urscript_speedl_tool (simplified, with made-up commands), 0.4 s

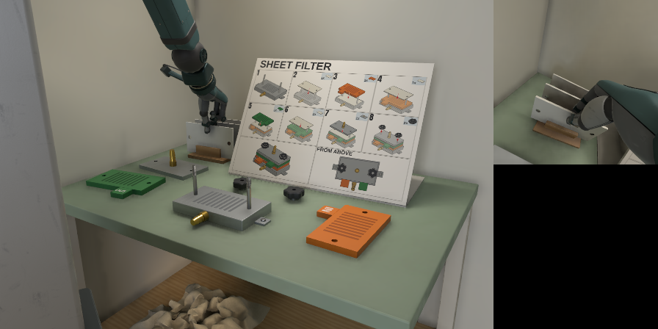R -106 275 1138, -19 97 16, 66 1 75, 0, tips 15 42 124, 16 56 126, 6 44 72. Base. Camera 361, -1 32 95, 100 2 0

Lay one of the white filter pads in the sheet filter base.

speedl(in_tool([0.011, -0.003, -0.047, 0.00, -0.02, -0.02]), a=5)
rq_move(255)
set_thumb([0.000, 0.006, -0.001])
set_index([0.000, -0.006, 0.000])
set_middle([0.000, 0.000, -0.006])
set_base([0.000, 0.000, 0.000])
